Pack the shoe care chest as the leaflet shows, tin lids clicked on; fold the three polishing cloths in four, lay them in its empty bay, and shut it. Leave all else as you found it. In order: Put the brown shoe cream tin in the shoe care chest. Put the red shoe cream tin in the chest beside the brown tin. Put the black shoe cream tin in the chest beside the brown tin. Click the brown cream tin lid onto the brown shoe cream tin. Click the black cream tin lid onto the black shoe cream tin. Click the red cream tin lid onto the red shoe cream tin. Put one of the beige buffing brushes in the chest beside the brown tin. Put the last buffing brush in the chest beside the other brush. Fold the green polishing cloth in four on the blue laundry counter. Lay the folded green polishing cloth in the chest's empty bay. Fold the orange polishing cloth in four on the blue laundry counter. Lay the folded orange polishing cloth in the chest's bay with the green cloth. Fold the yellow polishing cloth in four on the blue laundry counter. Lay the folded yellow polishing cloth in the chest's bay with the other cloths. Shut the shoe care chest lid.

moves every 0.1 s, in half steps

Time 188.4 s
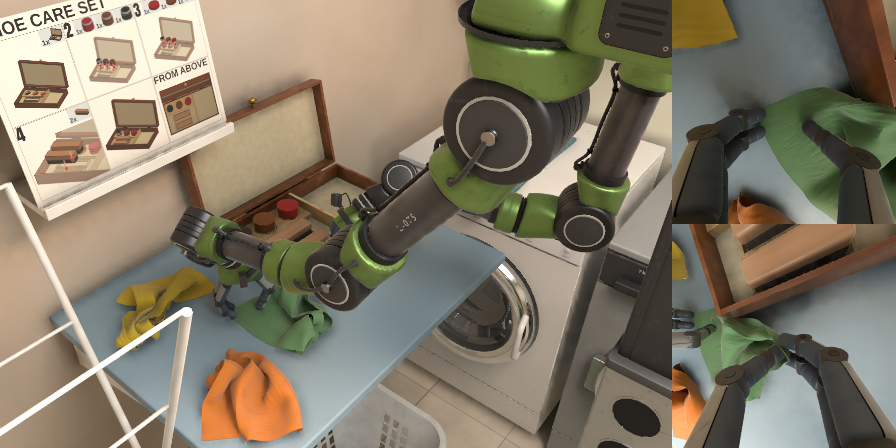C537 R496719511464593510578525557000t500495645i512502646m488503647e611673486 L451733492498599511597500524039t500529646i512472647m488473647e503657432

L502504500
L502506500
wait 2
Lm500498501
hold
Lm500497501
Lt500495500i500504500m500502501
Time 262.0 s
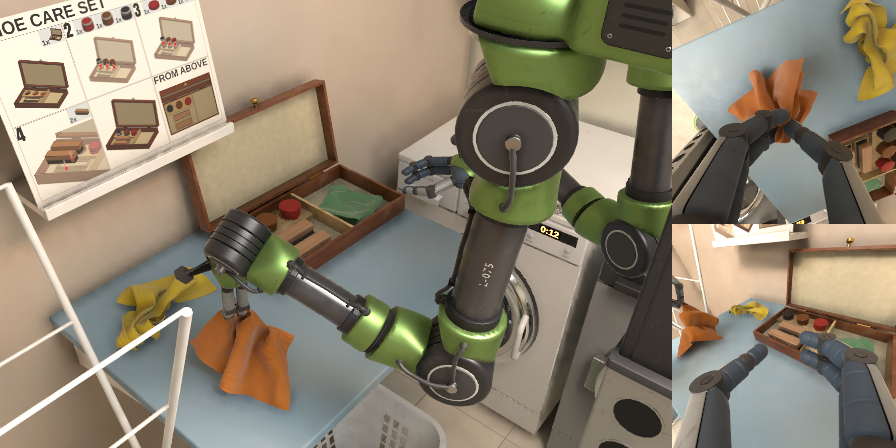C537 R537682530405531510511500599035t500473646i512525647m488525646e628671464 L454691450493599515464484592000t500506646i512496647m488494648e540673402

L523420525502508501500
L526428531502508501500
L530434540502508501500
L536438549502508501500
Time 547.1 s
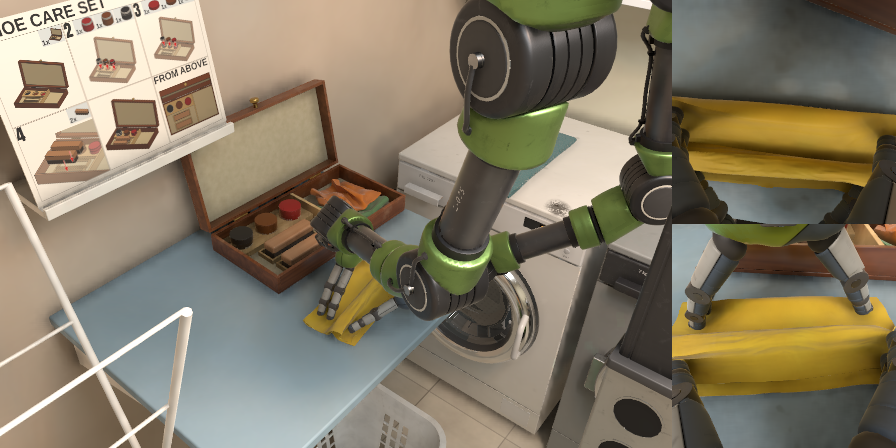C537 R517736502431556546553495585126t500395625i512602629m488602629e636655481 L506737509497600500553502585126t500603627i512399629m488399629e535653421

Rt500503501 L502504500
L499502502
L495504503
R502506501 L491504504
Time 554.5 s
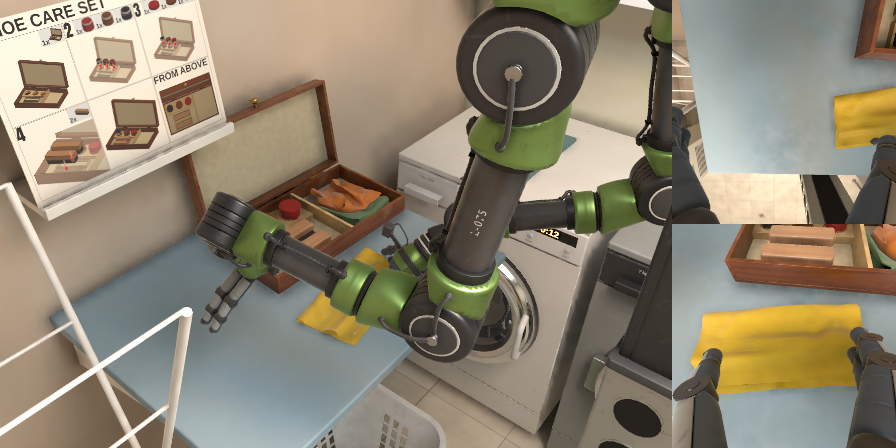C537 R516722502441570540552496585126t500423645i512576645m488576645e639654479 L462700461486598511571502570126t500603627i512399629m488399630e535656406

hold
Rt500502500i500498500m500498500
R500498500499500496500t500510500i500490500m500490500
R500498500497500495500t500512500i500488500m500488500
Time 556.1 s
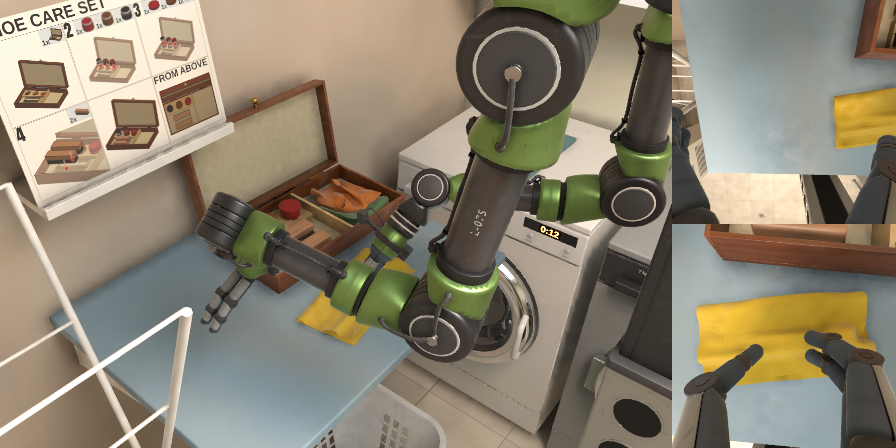C537 R513720504464590525553498585045t500468645i512530646m488530646e626656481 L462700461486598511571502570126t500603627i512399629m488399630e535656406

R495494503488500482500t500504499i500497499m500497499
R495494503488500482500t500514497i500489498m500489498
R495494503488500482500t500496502i500503502m500502502
R495494503487502480500
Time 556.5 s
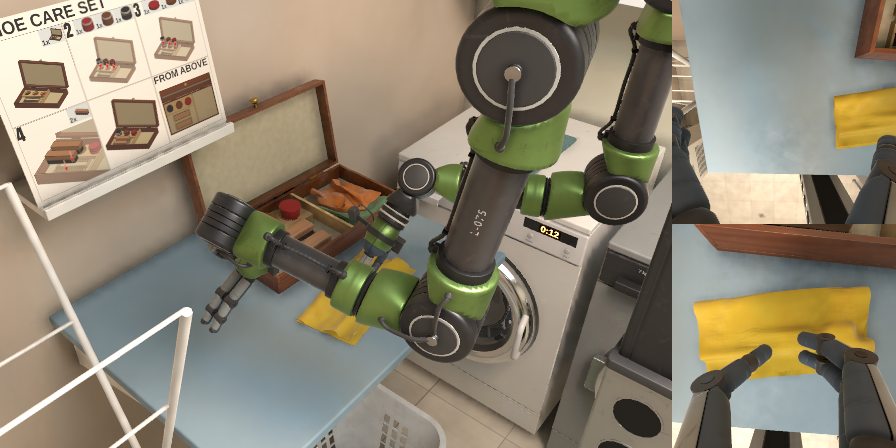C537 R512720504474595518553499585030t500476644i512524646m488524646e619656483 L462700461486598511571502570126t500603627i512399629m488399630e535656406

R493492504488502482500
R495494503488502482500i500502500
R495494503488502482500
R495494503488502482500
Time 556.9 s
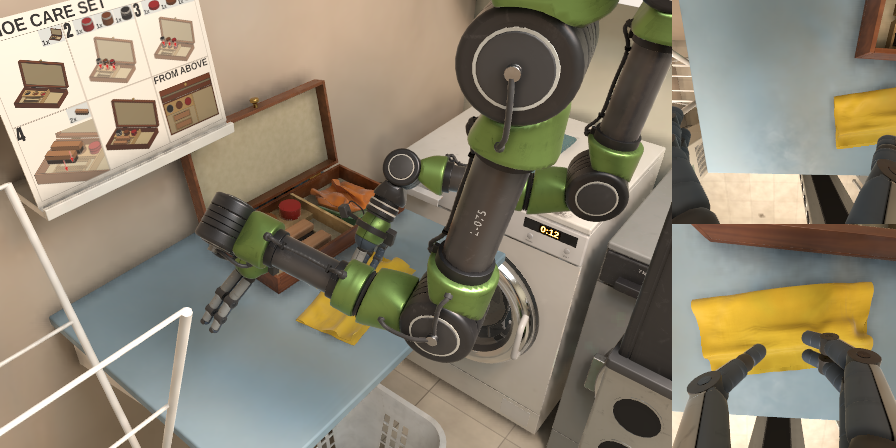C537 R511719505484598511554499584039t500471646i512528646m488527647e612656485 L462700461486598511571502570126t500603627i512399629m488399630e535656406

R495494503488500482500
R495494505488500484500
R497496503491500488500
R499496502494502491500
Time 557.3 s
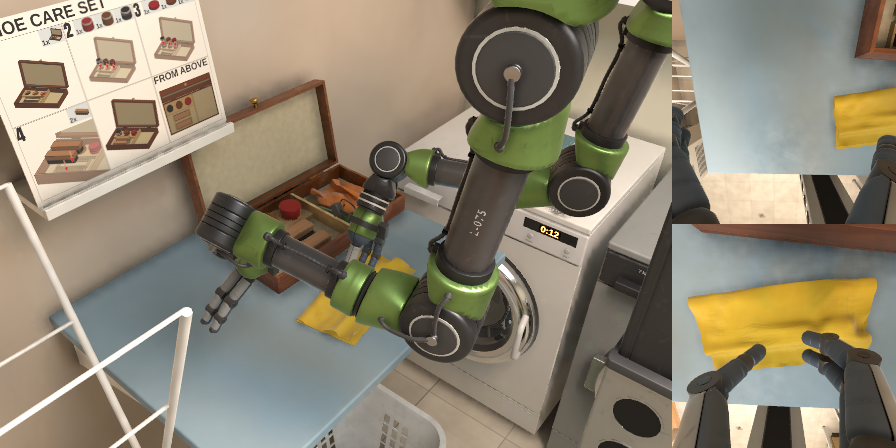C537 R510718505493600505554500584039t500471646i512528646m488527647e606655488 L462700461487599511571502570126t500603627i512399629m488399630e535656406

hold
hold
hold
hold
hold
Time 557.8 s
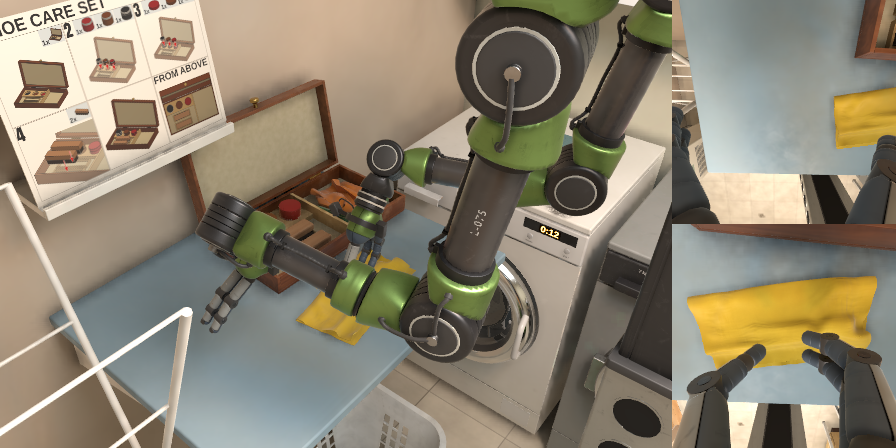C537 R510718505494600504555500584039t500471646i512528646m488527647e604655489 L463700461486598511571502570126t500603627i512399629m488399630e535656406

R500508500498500499500t500498500i500502500m500502500
R500520498
R498538499
R496550499498498499500
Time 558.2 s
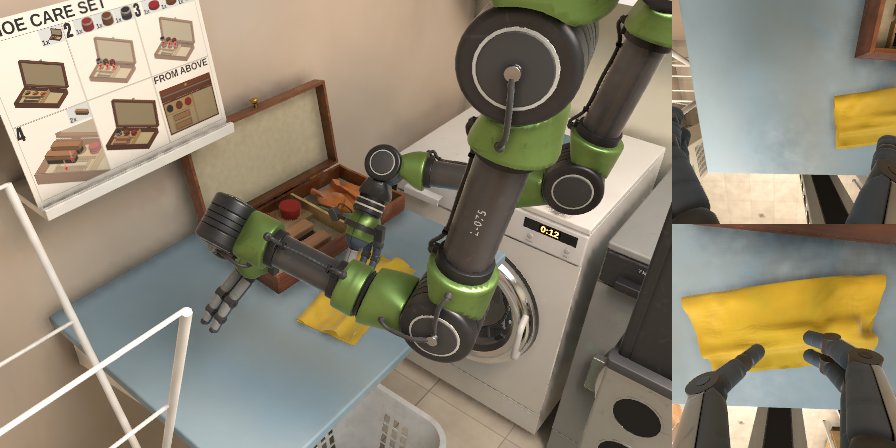C537 R510722505495600503555500584042t500470646i512529646m488529647e603655489 L462700461487598511571502570126t500603627i512399629m488399630e535656406

R498552500
R498546500
R502534500500500500500
R502522500
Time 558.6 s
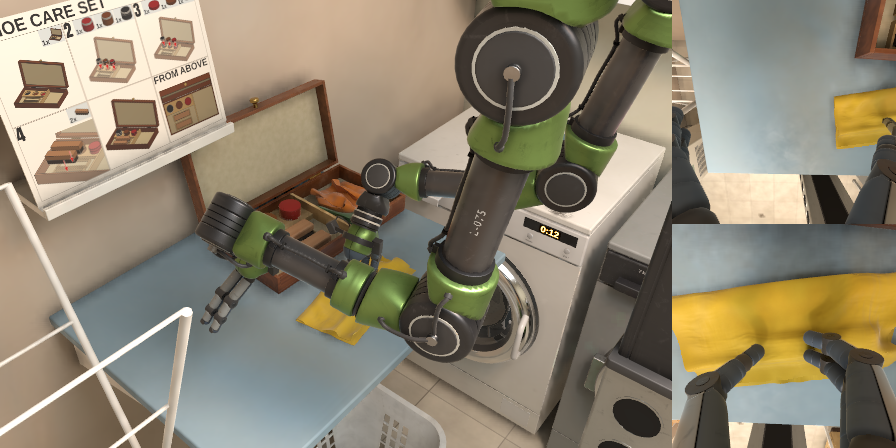C537 R509730505496600502554500584042t500469646i512529646m488529647e600654490 L462700461487598511571502570126t500603627i512399629m488399630e535656406

hold
hold
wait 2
R502500500
R502502500
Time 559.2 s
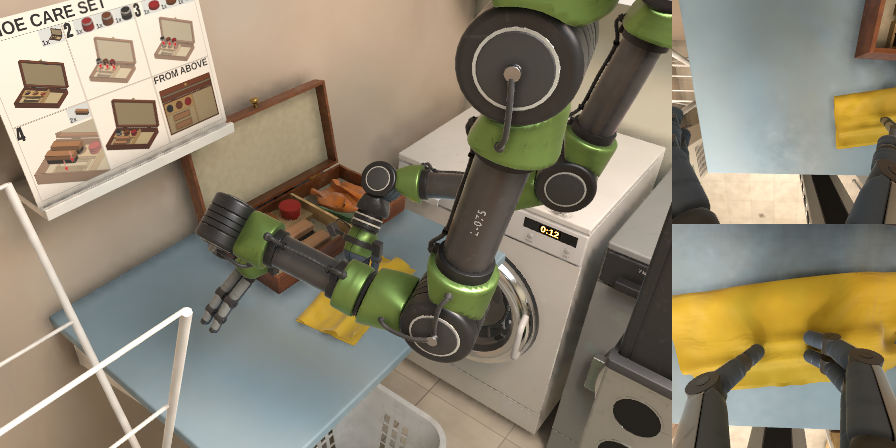C537 R509731505496600502554500584042t500469646i512529646m488529647e600654490 L462700461487598511571502570126t500603627i512399629m488399630e535656406

R502506500
R502506500
R502506500
R502506500
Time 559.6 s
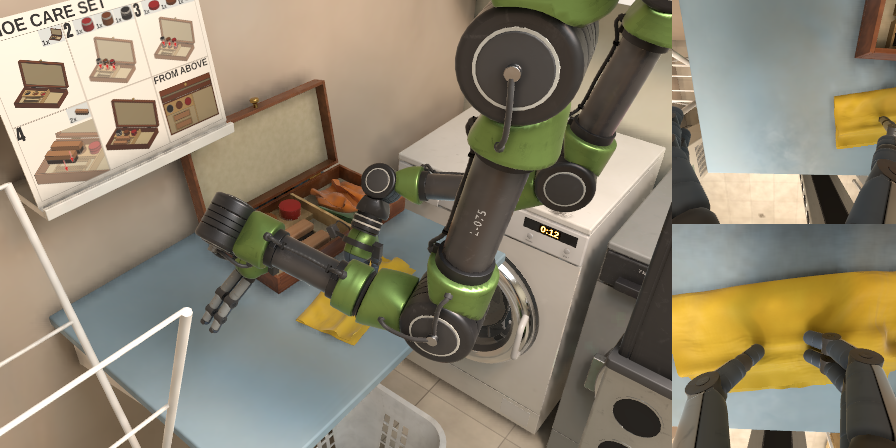C537 R509732505496600502554500584042t500469646i512529646m488529647e600654490 L462700461487598511571502570126t500603627i512399629m488399630e535656406

R502508500
R502508500
R502508500
R502508500
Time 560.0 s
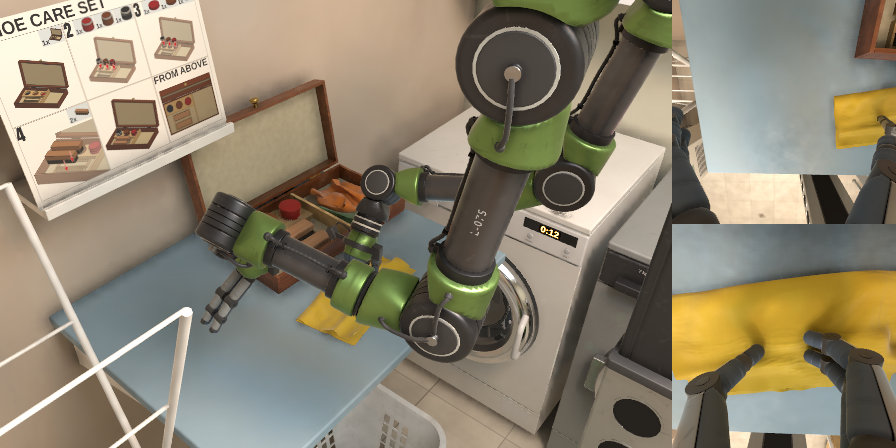C537 R509733506496600503554500584042t500469646i512529646m488529646e600654490 L463700461486598511571502570126t500603627i512399629m488399630e535656406

R502508500
Rm500501500
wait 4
Rt500505500i500495500m500496501
hold
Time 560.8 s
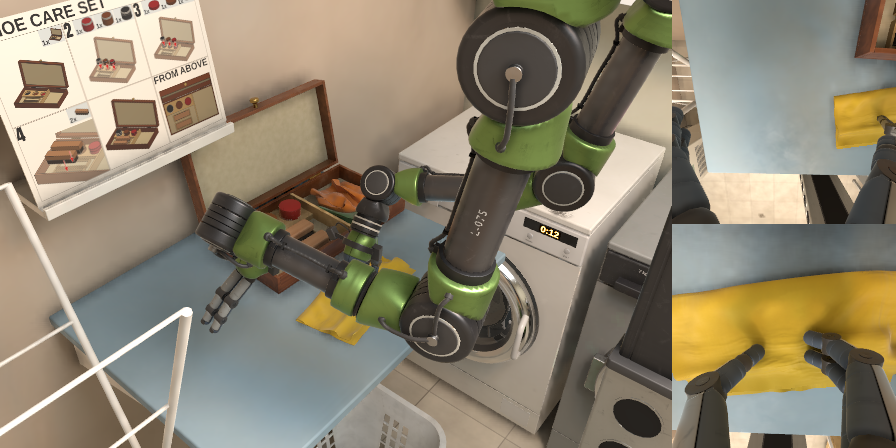C537 R509733505496600502554500584042t500470645i512529646m488529646e599654490 L463700461486598511571502570126t500603627i512399629m488399630e535656406

hold
R503506497t500505500i500495500m500496500
Rt500505500i500495500m500496500
R503504497
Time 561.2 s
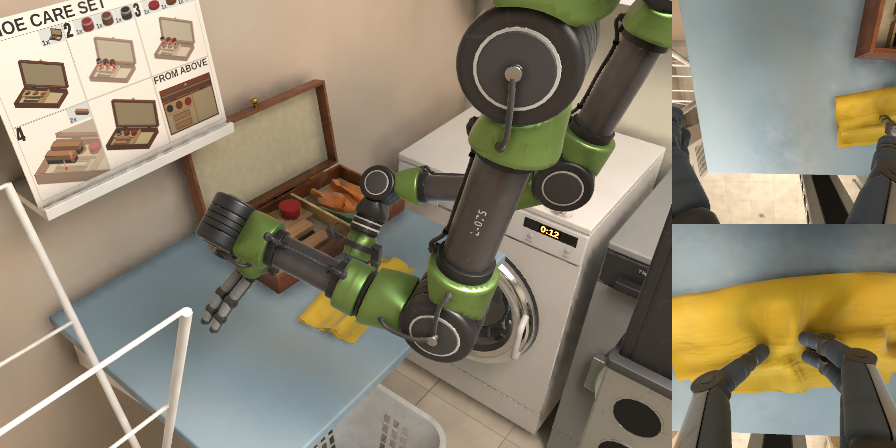C537 R509733506496600503554500584032t500476645i512523646m488526646e599654490 L462700461486598511571502570126t500603627i512399629m488399630e535656406

Rt500505500i500495500m500496501
R504506499t500505500i500495500
Ri500495500m500496501
Rt500505500i500495500m500496500
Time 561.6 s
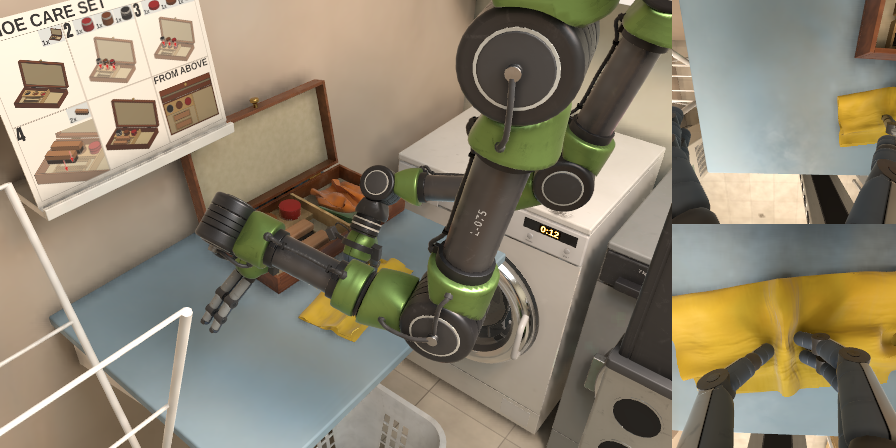C537 R509733506496600503554500584023t500481645i512518647m488523646e599654490 L463700461486598511571502570126t500603627i512399629m488399630e535656406

Rt500505500i500495500m500496500
Ri500495500m500496500
Rt500505500i500495500m500496501
Rt500504500i500495500
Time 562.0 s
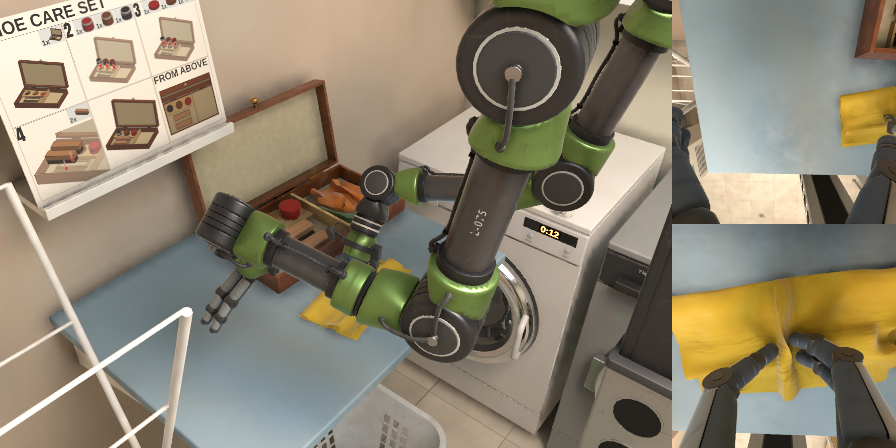C537 R509733506496600503554500584013t500486645i512513647m488519646e599654490 L463700461486598511571502570126t500603627i512399629m488399630e535656406

R506504499t500504500i500495500m500496501
Rt500505500i500494500m500496500
R506506499t500505500i500494499m500495500
Rt500505500i500494499m500496500
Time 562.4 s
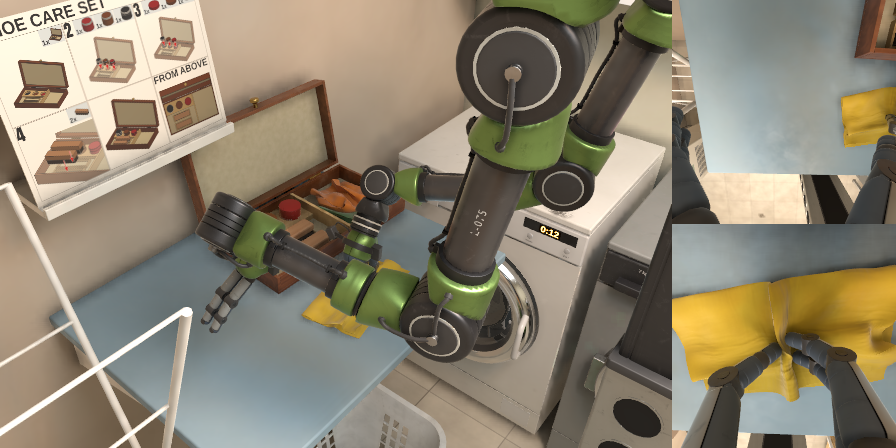C537 R509733506496600503554500584006t500489646i512509647m488516646e599654490 L462700461486598511571502570126t500603627i512399629m488399630e535656406

Rt500501499i500493499m500496500
Rt500500499m500495500
Ri500493499
Ri500498499m500495500
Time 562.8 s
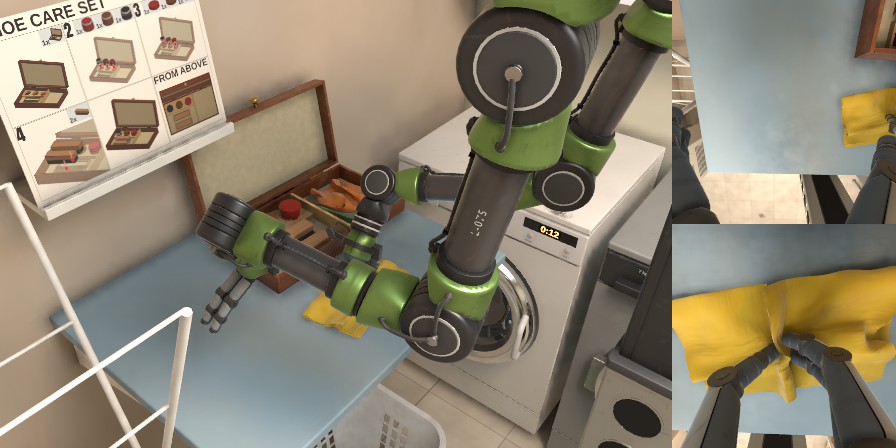C537 R509733506496600503554500584004t500488646i512506647m488513647e599654490 L463700461486598511571502570126t500603627i512399629m488399630e535656406

R503506497t500504498i500496498m500498499
Rt500516493i500487494m500489496
Rt500526486i500479489m500481491
R503506497t500530481i500475485m500477488
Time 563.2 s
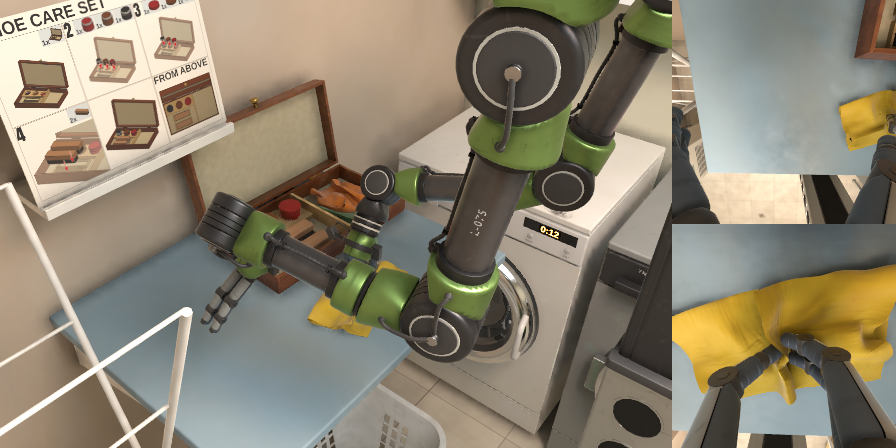C537 R509733506496600503554500584000t500491644i512505647m488510645e599654490 L462700461486598511571502570126t500603627i512399629m488399630e535656406

Rm500478489
Rt500527483i500475486
Rm500482491
R504506499
hold
R504508499
hold
R506506499
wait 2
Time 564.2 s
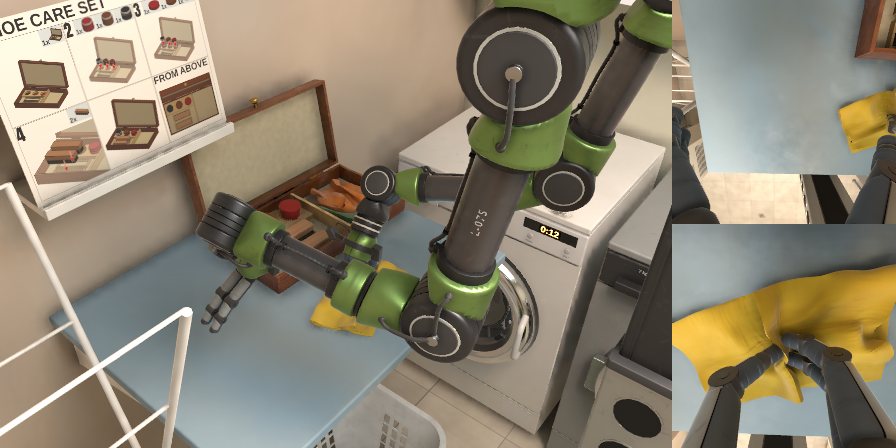C537 R509733505495600503554500584000t500492644i512506647m488508644e599654490 L463700461486598511571502570126t500603627i512399629m488399630e535656406

hold
hold
hold
R504508499
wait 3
R504504499
R504498499
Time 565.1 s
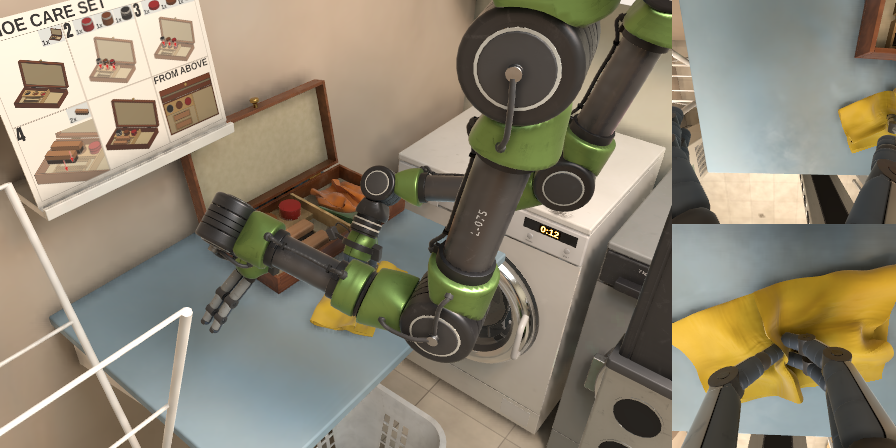C537 R509733505495600503554500584000t500492644i512506647m488508644e599654490 L463700461486598511571502570126t500603627i512399629m488399630e535656406

R506490499
R506482499
R504472499
R504466499
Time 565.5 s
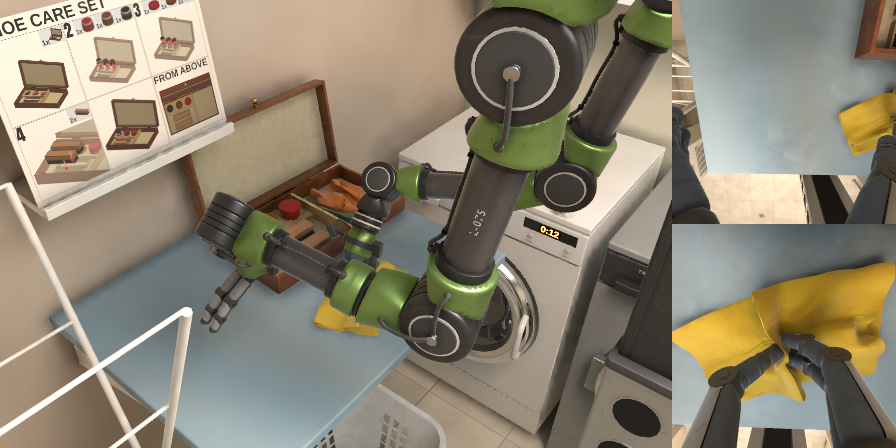C537 R509730505496600502554500584000t500492644i512506647m488508644e600654490 L462700461487599511571502570126t500603627i512399629m488399630e535656406

R502458500
R502454501500502502500
R503446503501504504500
R503440505503504503500
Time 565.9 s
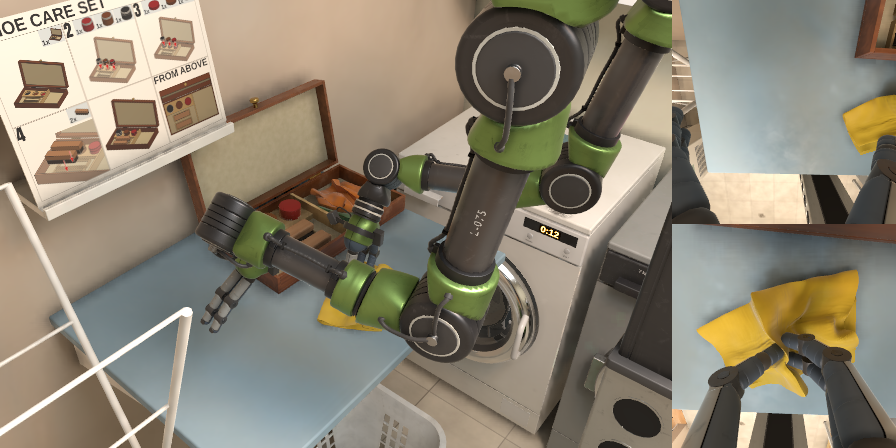C537 R509724506495600503555500584000t500492644i512506647m488508644e602655489 L462700461487599511571502570126t500603627i512399629m488399630e535656406

R503432505503504503500
R501430506503504503500
R503430505503504503500
R503434505503504503500
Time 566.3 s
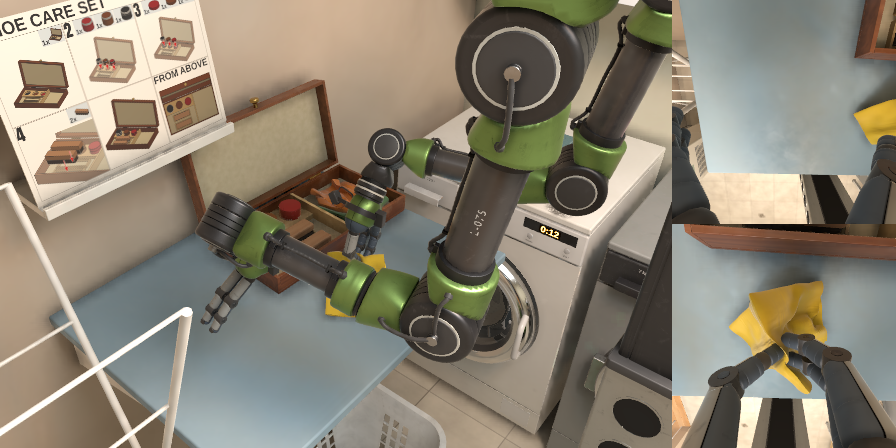C537 R509711507493600505557500582000t500492644i512506647m488508644e605655489 L462700461487598511571502570126t500603627i512399629m488399630e535656406

R503432505503504505500
R503432505503504505500
R503434505503504505500
R503440505501504504500
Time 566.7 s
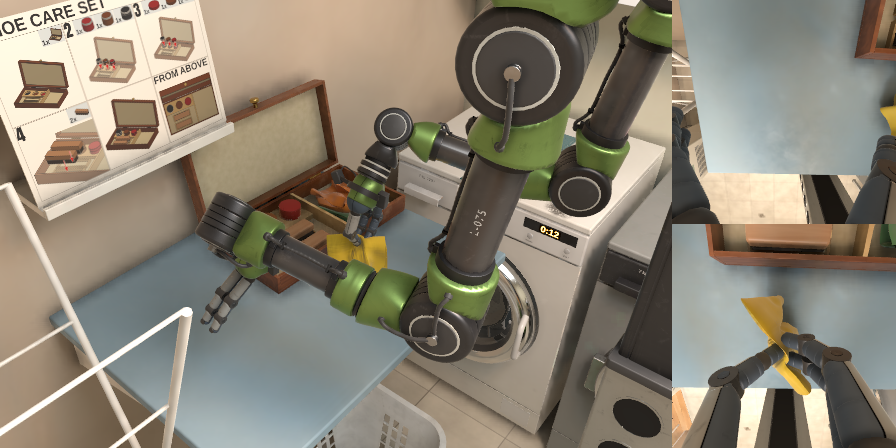C537 R510700508490599507559501581000t500492644i512506647m488508644e606655488 L462700461487598511571502570126t500603627i512399629m488399630e535656406

R503452505500504502500
R503464503500504502500
R500478502
hold
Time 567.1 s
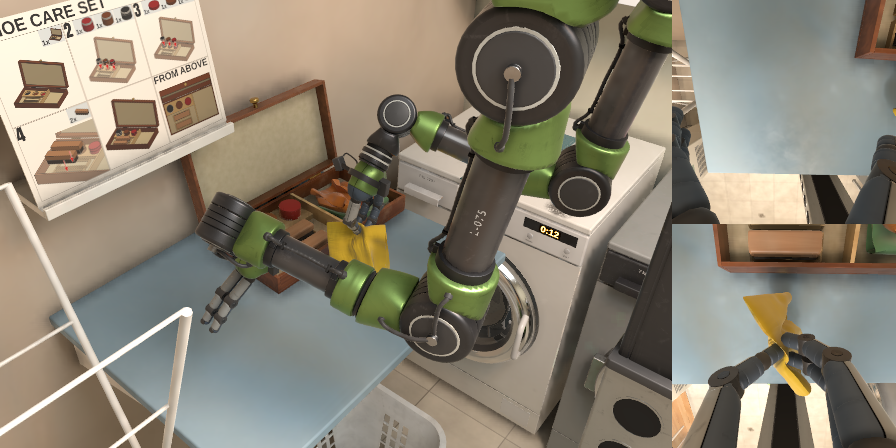C537 R510694509489599507561501580000t500492644i512506647m488508644e606655488 L462700461487598511571502570126t500603627i512399629m488399630e535656406

R502496500
hold
hold
hold
